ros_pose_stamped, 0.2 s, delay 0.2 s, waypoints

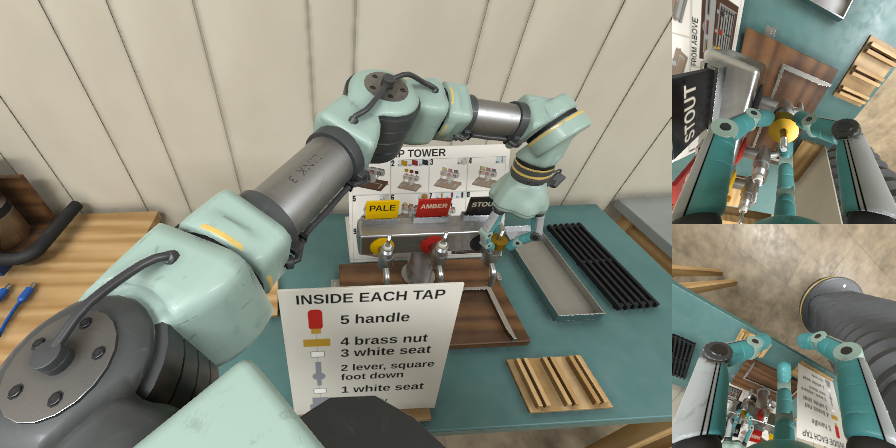R 397 -261 369, 0 0 -100, -79 62 0, 35, tips 0 -25 147, 22 13 147, -22 13 146. L 635 149 217, 1 0 -100, 17 -98 1, 28, tips 0 21 147, 19 -10 146, -22 -10 146. Base. Head 45 42. Camera 88 57 669, 52 53 -67, 71 -71 -1
right_pose: {position: {x: 0.3968, y: -0.2609, z: 0.3689}, orientation: {x: -0.438, y: 0.899, z: 0.001, w: 0.002}}
right_gripper: {position: 0.0354}
right_thumb: {thumb_x: 0.0000, thumb_y: -0.0254, thumb_z: 0.1470}
right_index: {index_x: 0.0223, index_y: 0.0129, index_z: 0.1469}
right_middle: {middle_x: -0.0223, middle_y: 0.0131, middle_z: 0.1465}
left_pose: {position: {x: 0.6346, y: 0.1485, z: 0.2174}, orientation: {x: 0.996, y: 0.087, z: 0.003, w: 0.002}}
left_gripper: {position: 0.0281}
left_thumb: {thumb_x: 0.0000, thumb_y: 0.0209, thumb_z: 0.1466}
left_index: {index_x: 0.0192, index_y: -0.0097, index_z: 0.1462}
left_middle: {middle_x: -0.0217, middle_y: -0.0095, middle_z: 0.1459}
base: {forward: 0.0000, left: 0.0000, turn_left: 0.000}
head: {pan: 0.784, tilt: 0.732}

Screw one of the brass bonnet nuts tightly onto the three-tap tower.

right_pose: {position: {x: 0.3965, y: -0.2603, z: 0.3691}, orientation: {x: -0.439, y: 0.899, z: 0.000, w: 0.002}}
right_thumb: {thumb_x: 0.0000, thumb_y: -0.0255, thumb_z: 0.1470}
right_index: {index_x: 0.0223, index_y: 0.0131, index_z: 0.1469}
right_middle: {middle_x: -0.0227, middle_y: 0.0135, middle_z: 0.1467}
left_pose: {position: {x: 0.6317, y: 0.1507, z: 0.2175}, orientation: {x: 0.990, y: -0.144, z: -0.001, w: -0.001}}
left_gripper: {position: 0.0144}
left_thumb: {thumb_x: 0.0000, thumb_y: 0.0039, thumb_z: 0.1385}
left_index: {index_x: 0.0010, index_y: 0.0040, index_z: 0.1355}
left_middle: {middle_x: 0.0012, middle_y: -0.0069, middle_z: 0.1365}
base: {forward: 0.0000, left: 0.0001, turn_left: 0.000}
